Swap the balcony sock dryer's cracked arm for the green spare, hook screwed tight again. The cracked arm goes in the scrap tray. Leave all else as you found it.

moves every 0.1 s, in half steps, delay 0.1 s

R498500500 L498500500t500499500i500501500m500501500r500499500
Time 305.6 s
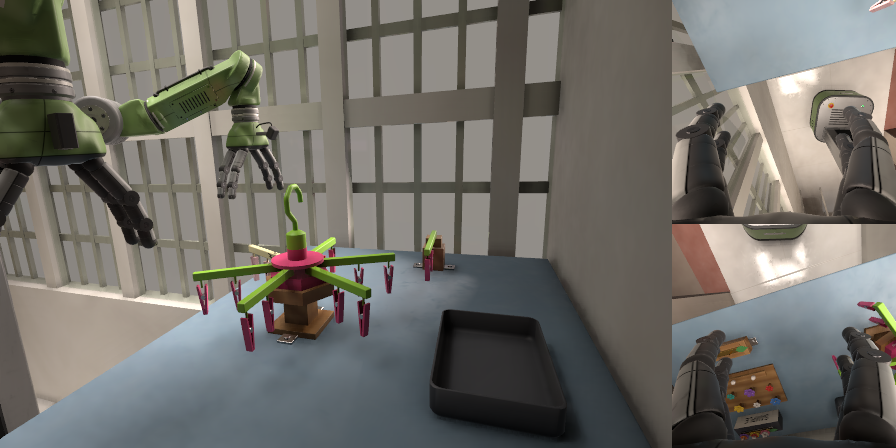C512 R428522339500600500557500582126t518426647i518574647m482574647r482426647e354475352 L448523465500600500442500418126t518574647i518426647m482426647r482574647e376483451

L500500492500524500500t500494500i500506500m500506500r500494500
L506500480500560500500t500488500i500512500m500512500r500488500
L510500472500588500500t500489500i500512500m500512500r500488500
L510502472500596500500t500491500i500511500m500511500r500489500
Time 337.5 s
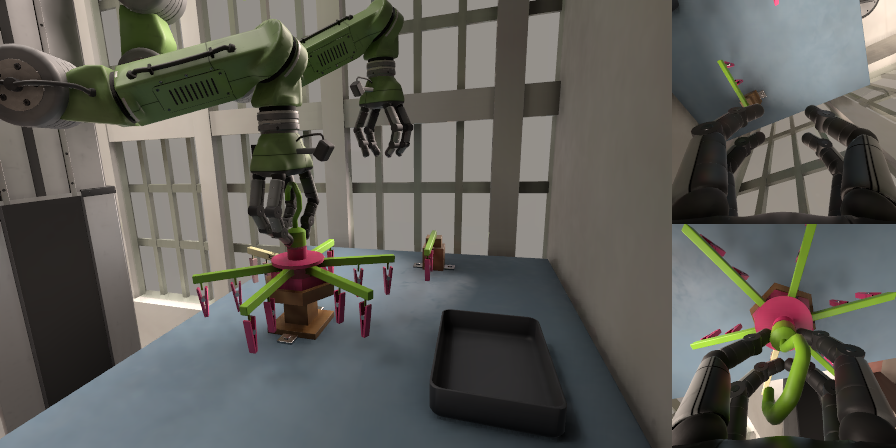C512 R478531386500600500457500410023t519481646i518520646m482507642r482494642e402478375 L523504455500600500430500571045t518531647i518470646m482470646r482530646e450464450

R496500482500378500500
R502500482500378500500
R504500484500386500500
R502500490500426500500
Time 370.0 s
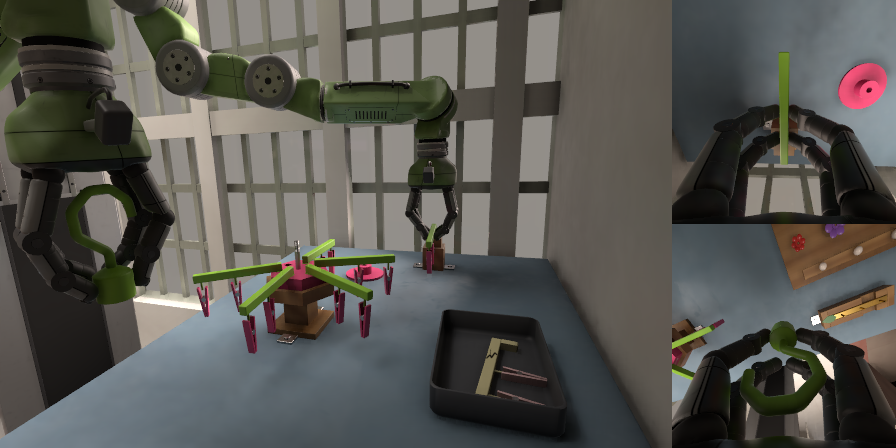C512 R447524323499600500435500424024t519480647i518520647m482509643r482490644e380478355 L545544433501600500406501534004t518510646i518490646m482491646r482511646e469470442

Ri495489496 L496422498502514502500
Ri495489496 L488414494500526502500
Ri495489496 L476420490500534502500
Ri495489497 L456444484500540502500
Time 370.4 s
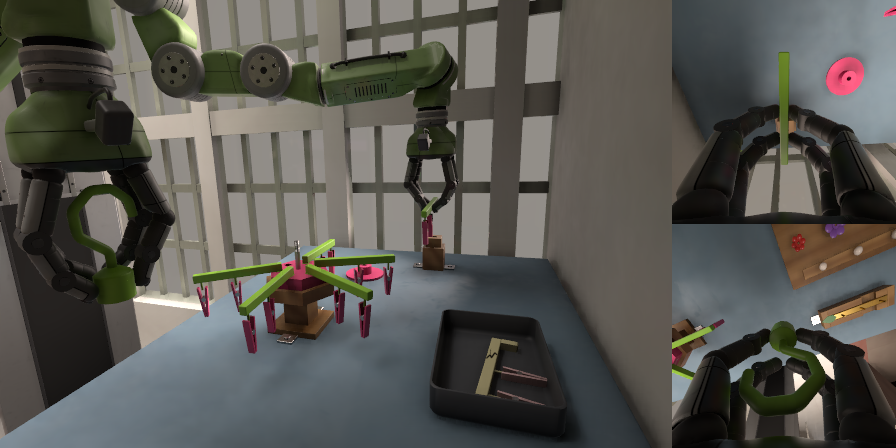C512 R447524323499600500435499424024t519480647i518520647m482509643r482490644e380478355 L544529432501600500411500546004t518510646i518490646m482491646r482511646e468465441

Ri495489497 L438468474500546502500
Ri495489497 L418488464502560504500
Ri495489496 L400498454502576504500
Ri495489496 L388502448502588504500
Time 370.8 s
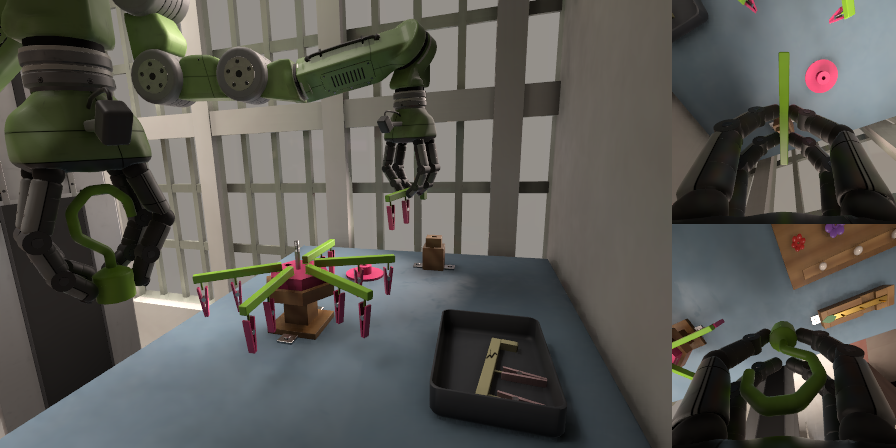C512 R447524323499600500435499424024t519480647i518520647m482509643r482490644e380478355 L531522426500600501434499575004t518510646i518490646m482491646r482511646e457466440

Ri495489496 L384502448500596506500
Ri495489497 L384502448500600506500
Ri495489497 L384504448500600508500
Ri495489497 L384506448500596508500
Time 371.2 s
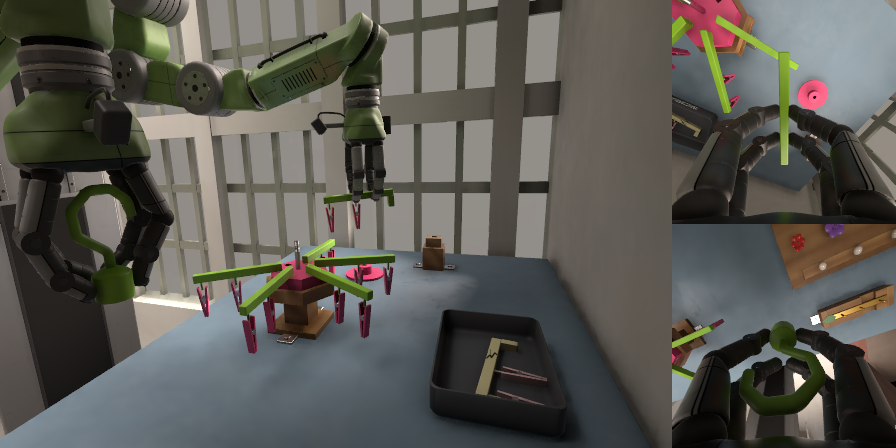C512 R447524323499600500435500424024t519480647i518520647m482509643r482490644e380478355 L508522415500600502495498600004t518510646i518490646m482491646r482511646e438472439

Ri495489496 L384504448500592506500
Ri495489496 L386504450500584506500
Ri495489496 L388504450500574506500
Ri495489496 L400514456500560506500
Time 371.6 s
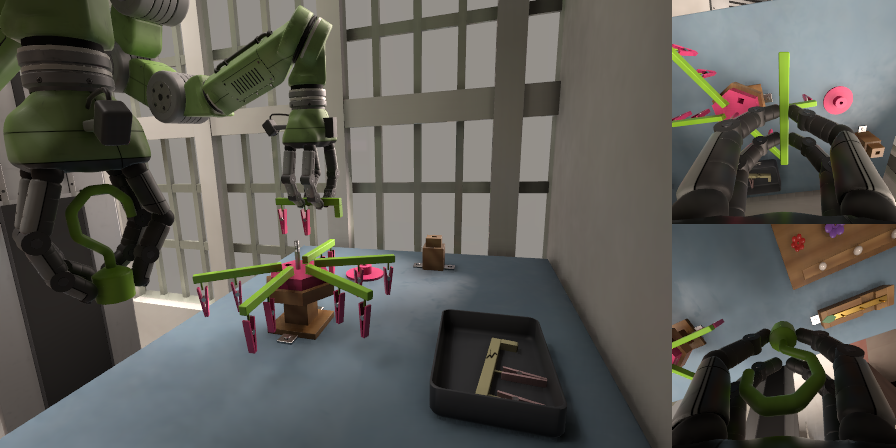C512 R447524323499600500435500424024t519480647i518520647m482509643r482490644e380478355 L485522405499600503554498584004t518510646i518490646m482491646r482511646e423474442

Ri495489497 L420528466500544506500
Ri495489497 L446544478500528506500
Ri495489497 L470556488
Ri495489496 L488554494498504502500
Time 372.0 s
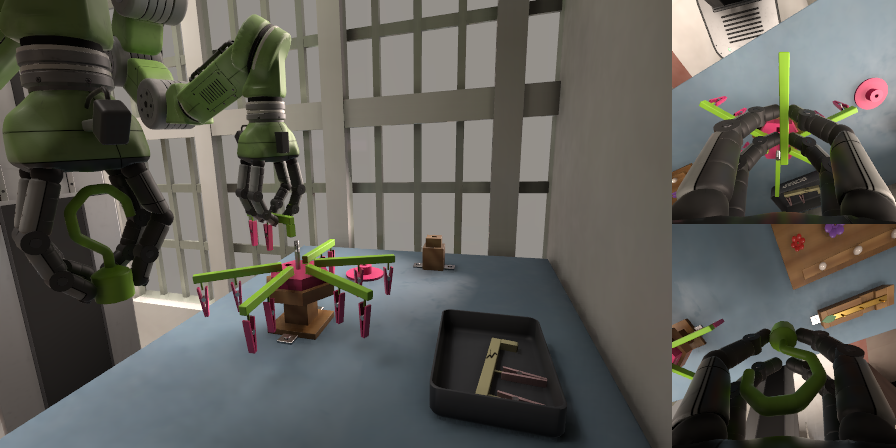C512 R447524323499600500435500424024t519480647i518520647m482509643r482490644e380478355 L470528398497600504575499566004t518510646i518490646m482491646r482511646e415477445

Ri495489496 L496542498t500484492m500522489r500480491
Ri495489496 L498526500
Ri495489497 L498512502
Ri495489497
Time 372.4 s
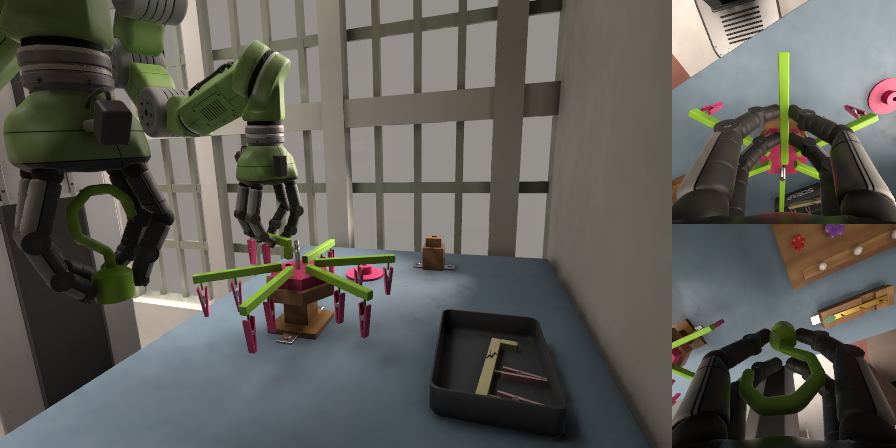C512 R447524323499600500435500424024t519480647i518520647m482509643r482490644e380478355 L470535398496600504576500565004t519510646i518490646m482491646r482511646e414480446

Ri495489497
Ri495489496
Ri495489496 L498504500500502500500
Ri495489496 L498508500500504500500
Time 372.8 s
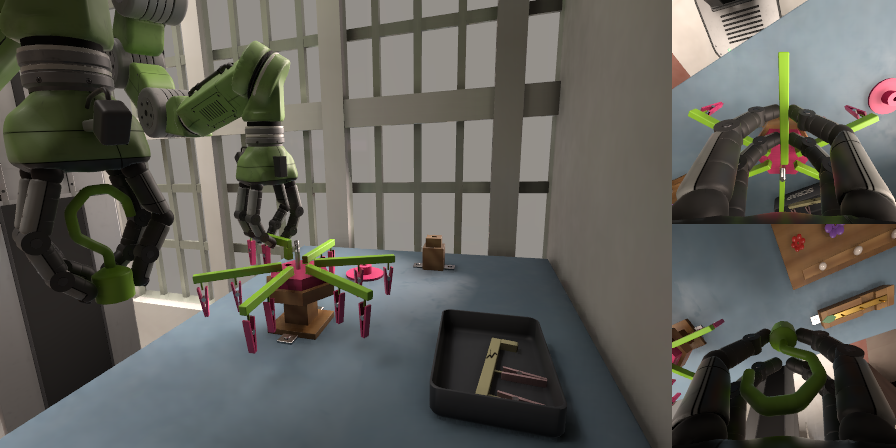C512 R447524323499600500435500424024t519480647i518520647m482509643r482490644e380478355 L470535398497600504576500565004t519510646i518490646m482491646r482511646e414481446

Ri495489496 L498510500500506500500
Ri495489497 L498512500
Ri495489497 L500512502
Ri495489497 L500514502
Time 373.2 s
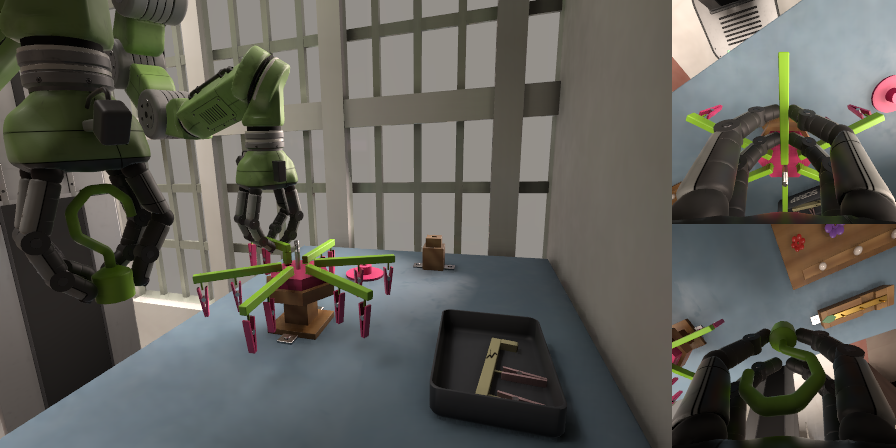C512 R447524323499600500435500424024t519480647i518520647m482509643r482490644e380478355 L469537398497600504578500563004t519510646i518490646m482491646r482511646e414481446

Ri495489496 L498514502
Ri495489496 L498514500
Ri495489496 L498516500
Ri495489497 L500518498
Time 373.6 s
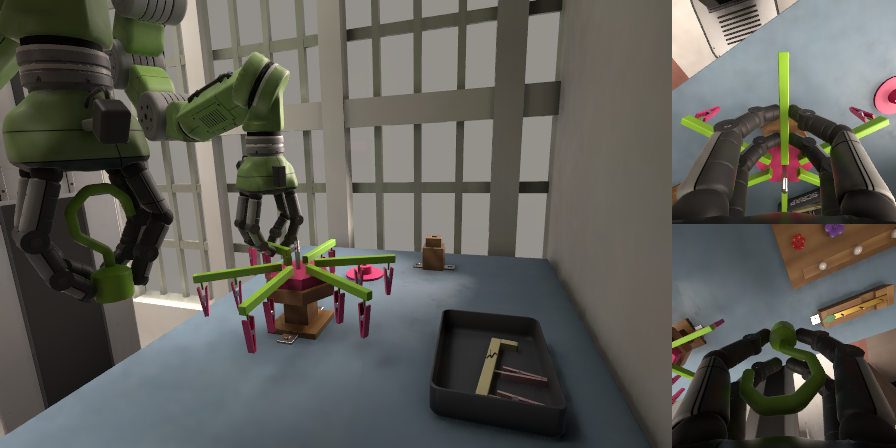C512 R447523323500600500435500424024t519480647i518520647m482509643r482490644e380478355 L469539398497600504578500563004t519510646i518490646m482491646r482511646e414482446

Ri495489497 L500514500
Ri495489497 L500512500
Ri495489496 L500508500
Ri495489496
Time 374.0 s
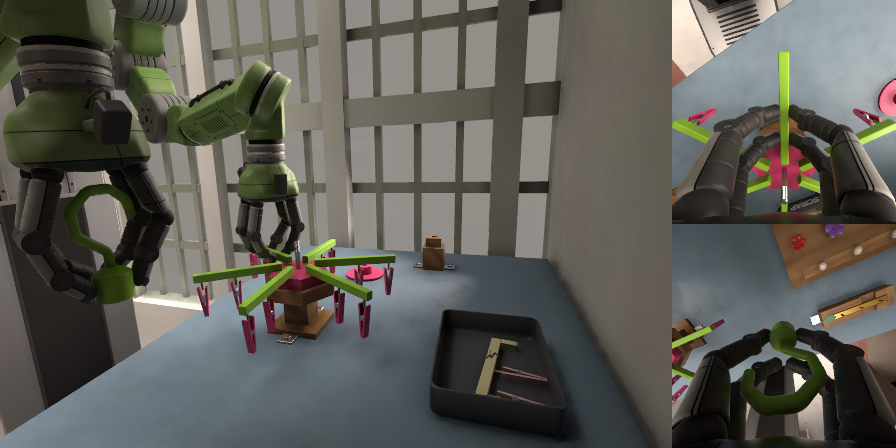C512 R447523323499600500435500424024t519480647i518520647m482509643r482490644e380478355 L470542398497600504578500563004t519510646i518490646m482491646r482511646e414483446

Ri495489496
Ri495489497 L498502500
Ri495489497
Ri495489497 Lt500491496i500513495m500511496r500490496
Ri495489496 Lt500501500i500501500m500501500r500499500
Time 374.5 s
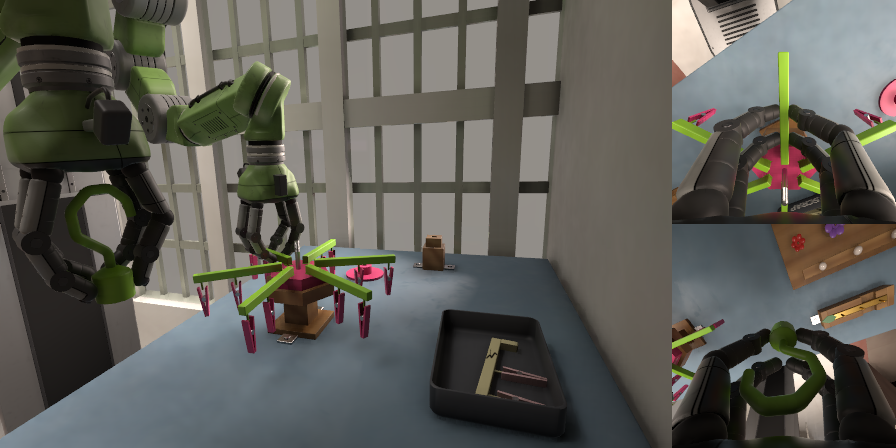C512 R447524323499600500435500424024t519480647i518520647m482509643r482490644e380478355 L469542398497600504578500563004t519510646i518490646m482491646r482511646e414484446

Ri495489496 Li500499500m500499500r500501500
Ri495489496 Lt500501500i500499500m500499500r500501500
Ri495489496 Lt500501499i500498499m500498499r500502499
Ri495489497 Lt500502499i500498499m500498499r500502499
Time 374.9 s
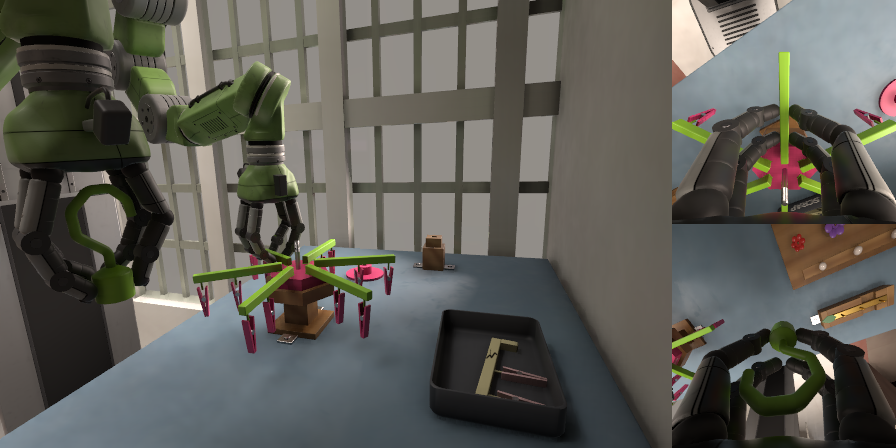C512 R447524323499600500435500424024t519480647i518520647m482509643r482490644e380478355 L469542398497600504578500563008t519512647i518488647m482489647r482513647e414484446

Ri495489497 Lt500509500i500491500m500491500r500509500
Ri495489497 Lt500514500i500486500m500486500r500513500
Ri495489496 Lt500516501i500484501m500483501r500516501
Ri495489496 Lt500510500i500489500m500488500r500510500
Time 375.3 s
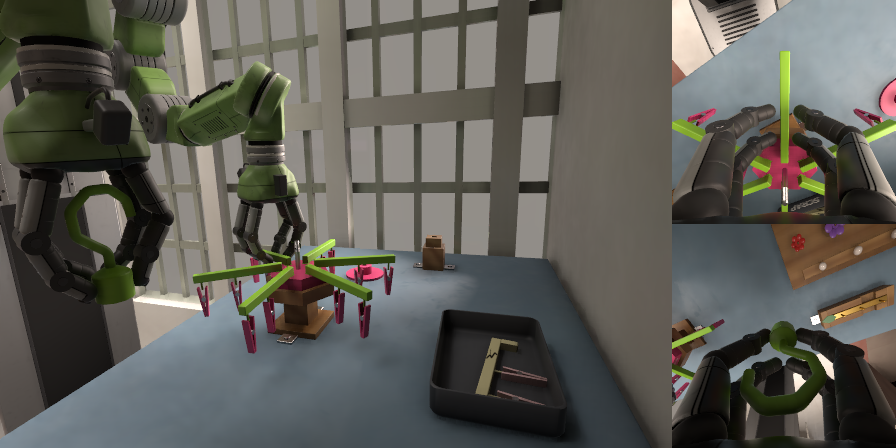C512 R447524323499600500435500424024t519480647i518520647m482509643r482490644e380478355 L469542398497600504578500563024t519521646i518480646m482481646r482521646e414484446

Ri495489496 Lt500505500
Ri495489497 Lr500502500
Ri495489497
Ri495489497
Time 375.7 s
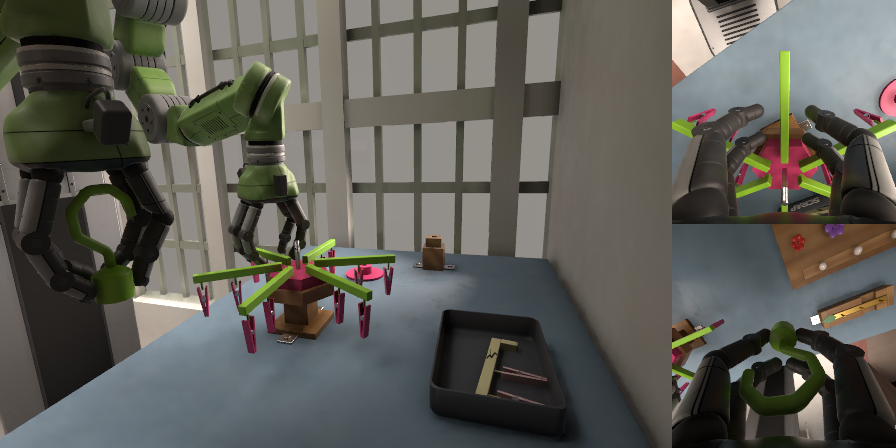C512 R447524323499600500435500424024t519480647i518520647m482509643r482490644e380478355 L469542398497600504578500563045t519531647i518469646m482470646r482530646e414484446

Ri495489496 L500490500
Ri495489496 L500466502
Ri495489496 L512456508
Ri495489496 L528462518
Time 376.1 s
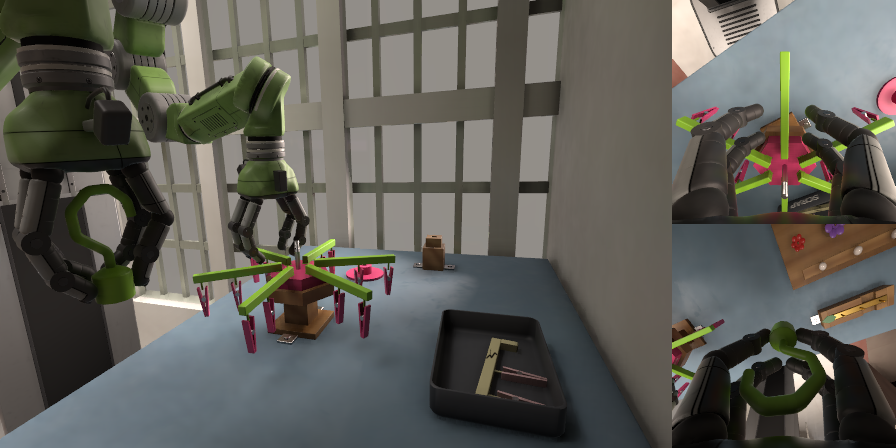C512 R447524323499600500435500424024t519480647i518520647m482509643r482490644e380478355 L470539398497600504578500563046t519531647i518469646m482469646r482531646e414482446

Ri495489497 L554476532
Ri495489497 L578490548
Ri495489497 L594498562498498498500
Ri495489496 L600500572
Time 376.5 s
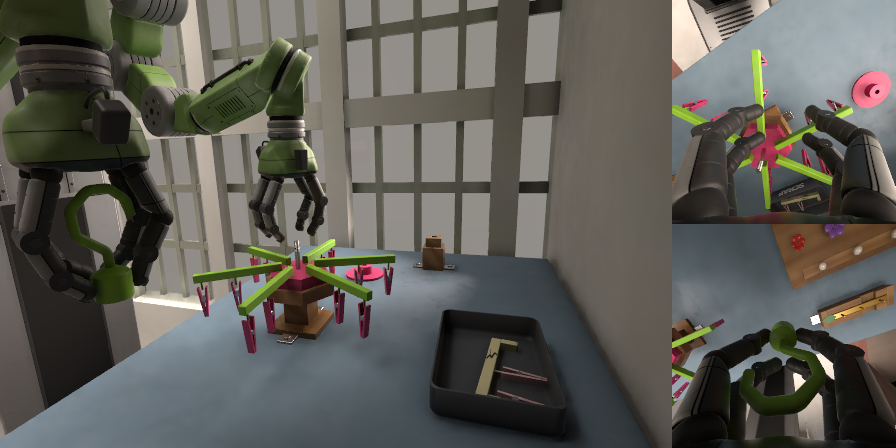C512 R447523323500600500435500424024t519480647i518520647m482509643r482490644e380478355 L480533404496600503578501563046t519531647i518469646m482469646r482531646e418480444

Ri495489496 L596500578498498496500
Ri495489496 L590502580
Ri495489497 L576504572500500496500
Ri495489497 L560506560500500494500
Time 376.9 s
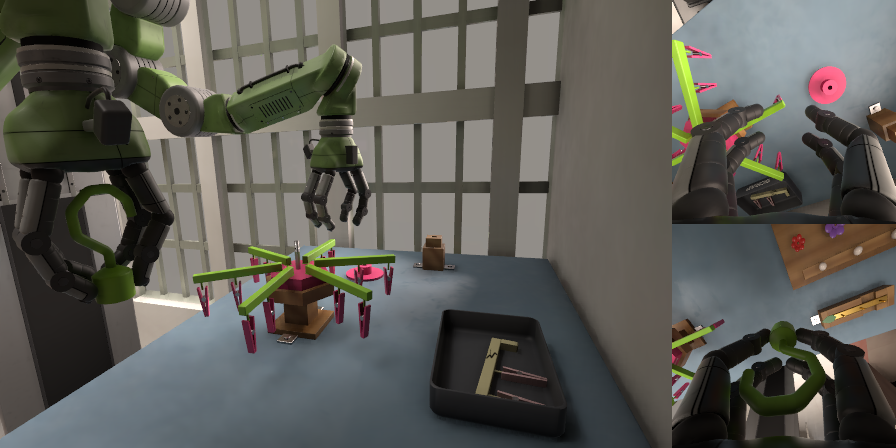C512 R447524323500600500435500424024t519480647i518520647m482509643r482490644e380478355 L500533419497600501577502564046t519531647i518469646m482469646r482531646e429481442

Ri495489497 L546512548
Ri495489496 L534524538500500496500
Ri495489496 L526538530
Ri495489496 L518552522
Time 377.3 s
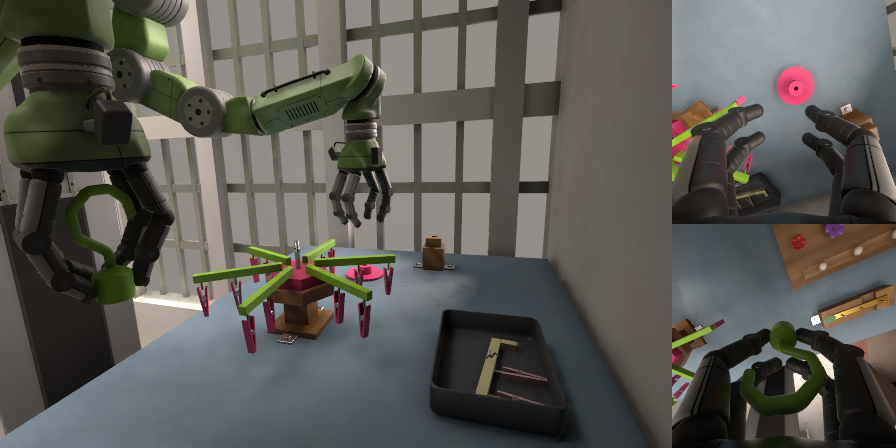C512 R447524323499600500435500424024t519480647i518520647m482509643r482490644e380478355 L511536430499600501577501564046t519531647i518469646m482469646r482531646e436482444

Ri495489496 L510566514498498498500
Ri495489497 L504578506
Ri495489497 L500568502
Ri495489497 L498536500
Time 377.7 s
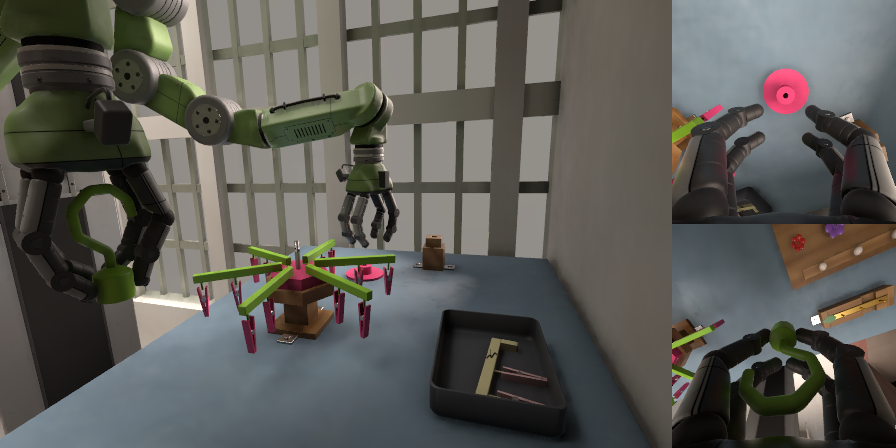C512 R447524323499600500435500424024t519480647i518520647m482509643r482490644e380478355 L514548433499600499576501565046t519531647i518469646m482469646r482531646e438486444

Ri495489496
Ri495489496
Ri495489496 L498500500500500498500
Ri495489497
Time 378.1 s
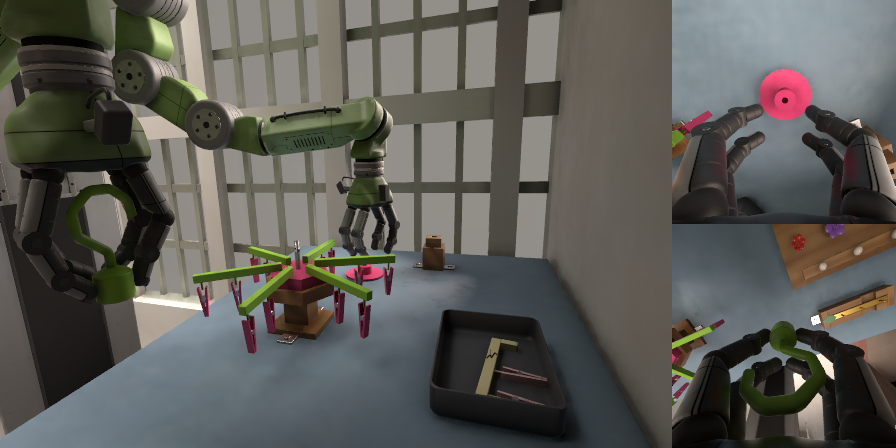C512 R447524323499600500435500424024t519480647i518520647m482509643r482490644e380478355 L514553433499600500576501565046t519531647i518469646m482469646r482531646e438488444

Ri495489497
Ri495489497 L498514500
Ri495489496 L498532502
Ri495489496 L498542502
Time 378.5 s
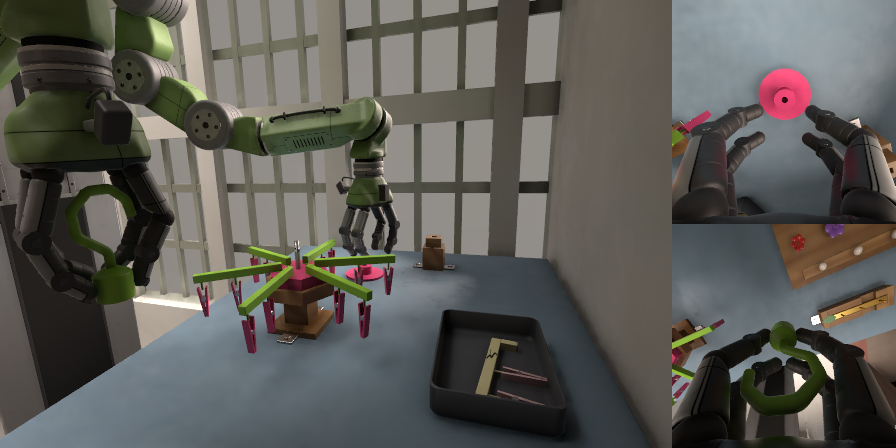C512 R447524323499600500435500424024t519480647i518520647m482509643r482490644e380478355 L514553433500600500576500565046t519531647i518469646m482469646r482531646e438488444

Ri495489496 L500538502
Ri495489496 L498532500
Ri495489497 L498526500
Ri495489497 L498518500
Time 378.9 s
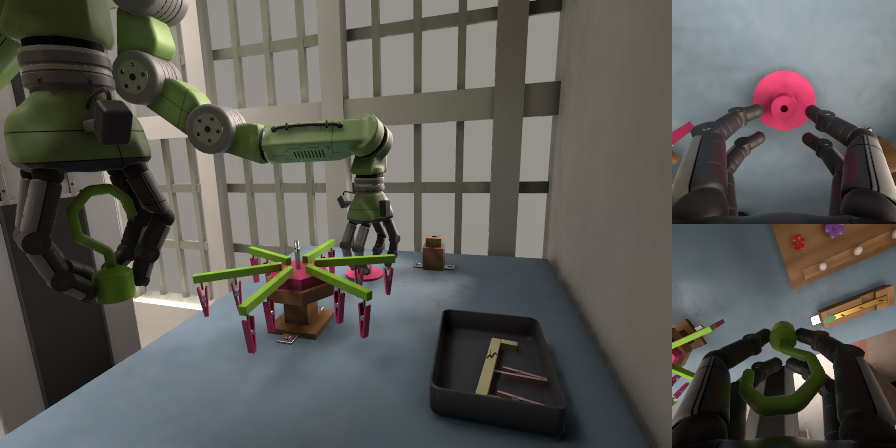C512 R447524323499600500435500424024t519480647i518520647m482509643r482490644e380478355 L514561433500600500576501565046t519531647i518469646m482469646r482531646e438490444

Ri495489497
Ri495489496
Ri495489496
Ri495489496
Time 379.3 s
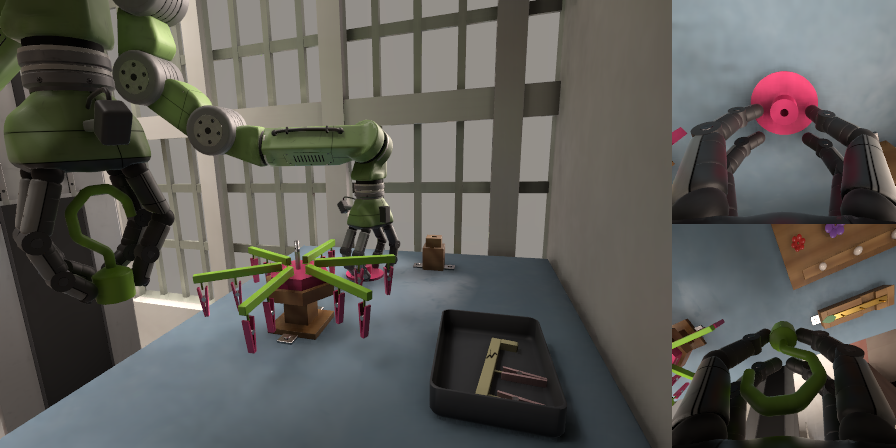C512 R447524323499600500435500424024t519480647i518520647m482509643r482490644e380478355 L514563433500600500576500565046t519531647i518469646m482469646r482531646e438491444

Ri495489497 Lt500494500i500505500m500505500r500495500
Ri495489497 Lt500489500i500511500m500511500r500489500
Ri495489497 Lt500488500i500512500m500512500r500488500
Ri495489496 Lt500499500i500502500m500502500r500498500
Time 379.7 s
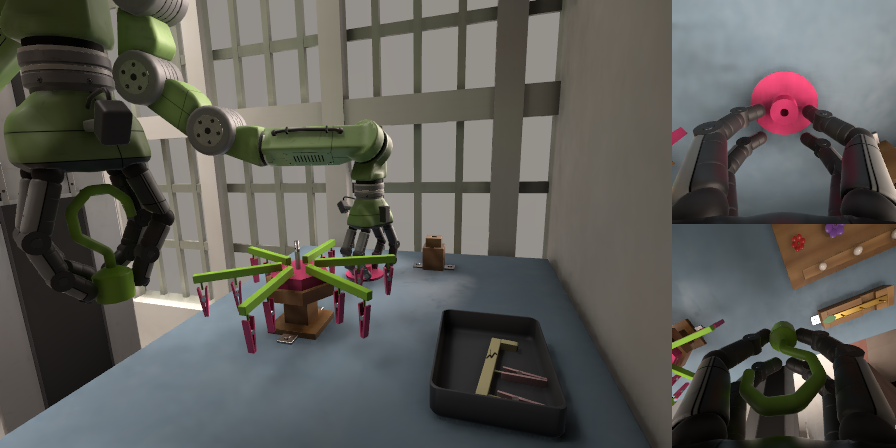C512 R447524323499600500435500424024t519480647i518520647m482509643r482490644e380478355 L514563433500600500576500565036t519525647i518473646m482474646r482527647e438491444

Ri495489496 Lt500495498i500508498m500508498r500492498
Ri495489496 Lt500491497i500513496m500512496r500488496
Ri495489496 Lt500487496i500517494m500517494r500483494
Ri495489497
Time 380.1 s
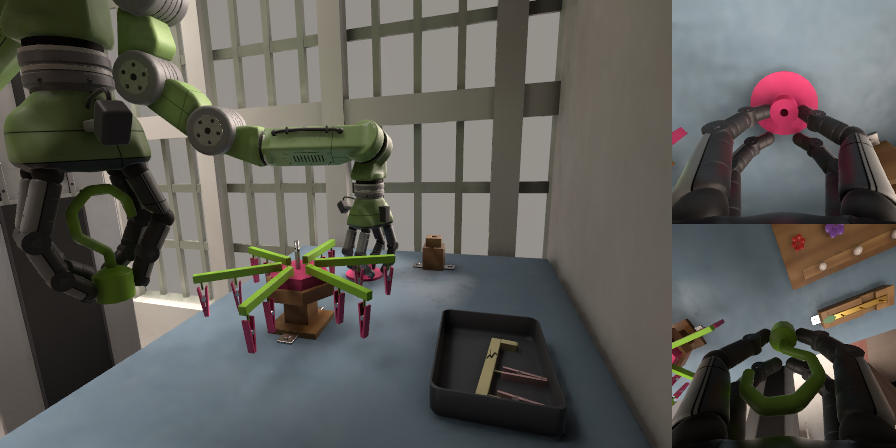C512 R447524323499600500435500424024t519480647i518520647m482509643r482490644e380478355 L514563433500600500576500565024t519520646i518480646m482484645r482516645e438491444

Ri495489497 L498484500t500488496i500517494m500507498
Ri495489497 L498452500r500497499
Ri495489496 L498418500
Ri495489496 L498394500m500502499
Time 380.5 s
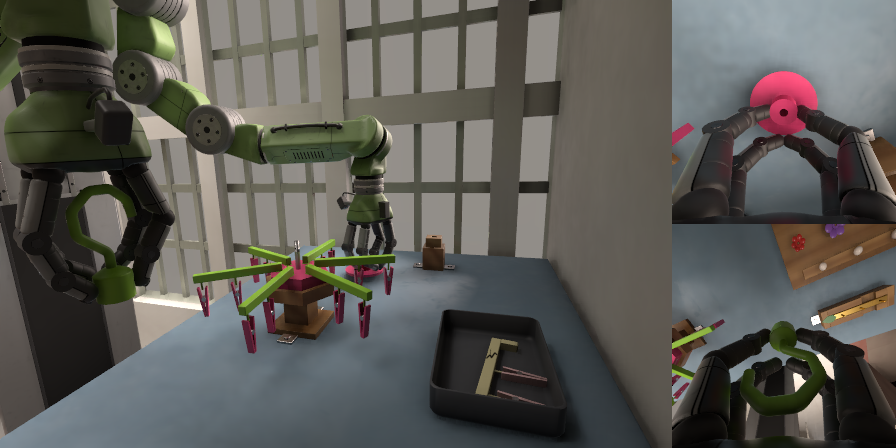C512 R447524323499600500435500424024t519480647i518520647m482509643r482490644e380478355 L514559433500600500576500565023t519519646i518480646m482494642r482507642e438490444

Ri495489496 L498390498
Ri495489497 L496398496e508470498
Ri495489497 L492414488
Ri495489497 L488428478
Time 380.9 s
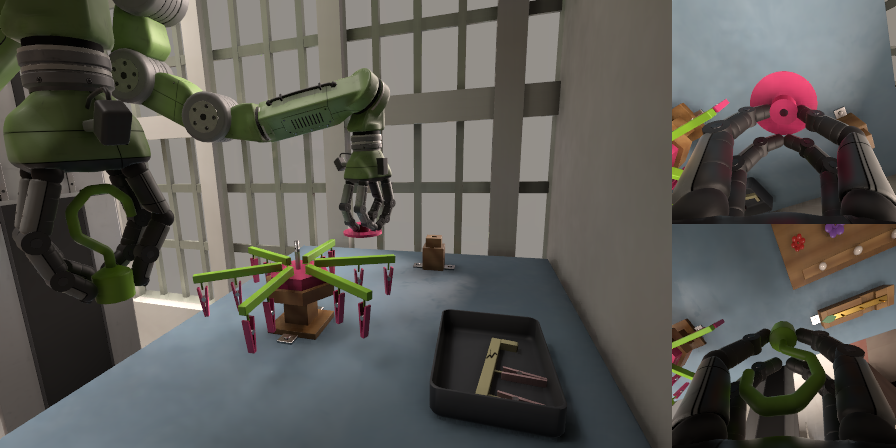C512 R447524323499600500435500424024t519480647i518520647m482509643r482490644e380478355 L513538433501600500576500565022t519519646i518480646m482493642r482507642e437484444

Ri495489496 L482446468
Ri495489496 L474464456
Ri495489496 L466482440
Ri495489496 L456492422
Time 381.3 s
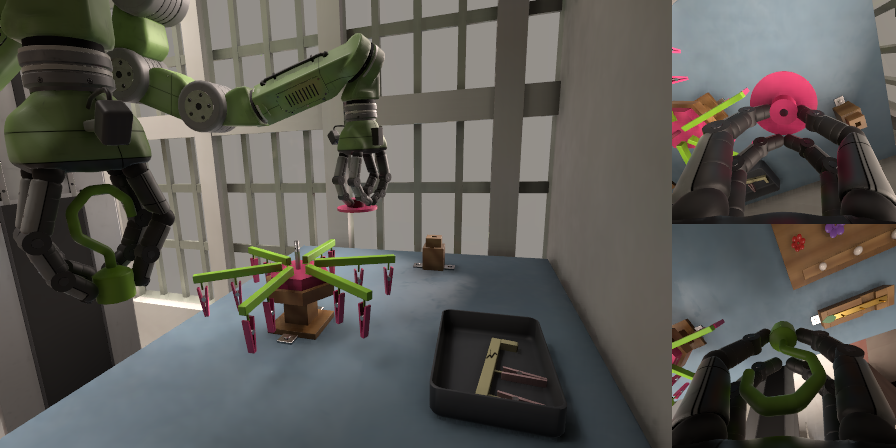C512 R447524323499600500435500424024t519480647i518520647m482509643r482490644e380478355 L510526426501600500576500565022t519519646i518480646m482493642r482507642e436479443

Ri495489497 L448498408
Ri495489497 L442502398
Ri495489497 L442502394
Ri495489496 L442502394
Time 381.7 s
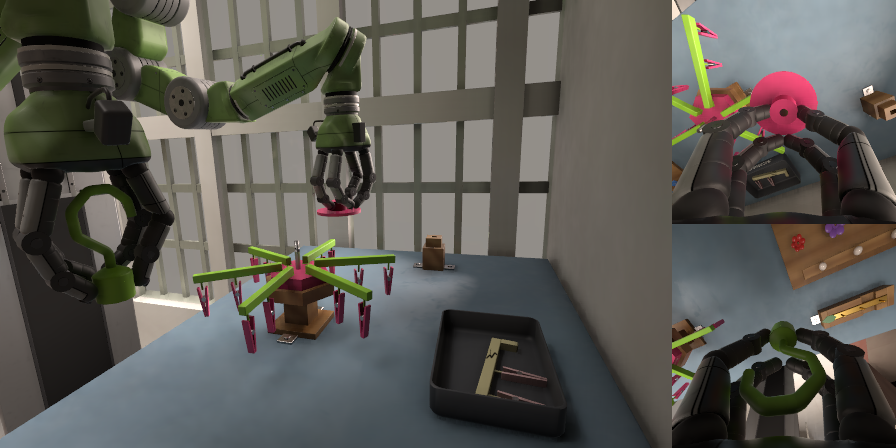C512 R447524323499600500435499424024t519480647i518520647m482509643r482490644e380478355 L500525408501600500576499565022t519519646i518480646m482493642r482507642e431477439

Ri495489496 L444502398
Ri495489496 L446504404
Ri495489497 L456508422
Ri495489497 L472514450
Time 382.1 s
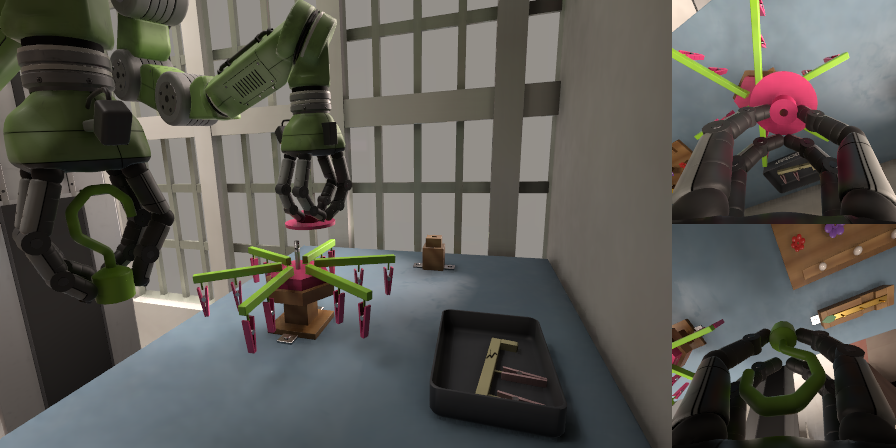C512 R447524323499600500435499424024t519480647i518520647m482509643r482490644e380478355 L489525387500600500576499565022t519519646i518480646m482493642r482507642e429476434

Ri495489497 L486516476
Ri495489496
Ri495489496
Ri495489496
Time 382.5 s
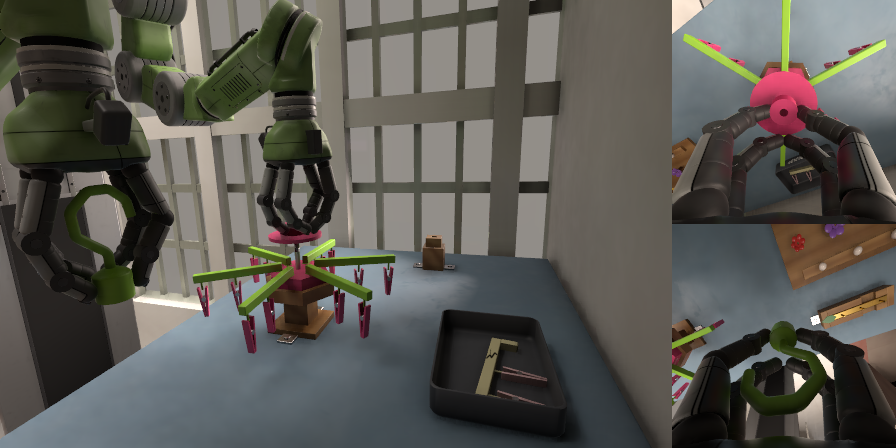C512 R447524323499600500435500424024t519480647i518520647m482509643r482490644e380478355 L485527380500600500576500565022t519519646i518480646m482493642r482507642e429476432

Ri495489496 L498500500
Ri495489497 L498502500
Ri495489497 L500506500
Ri495489497 L502508500
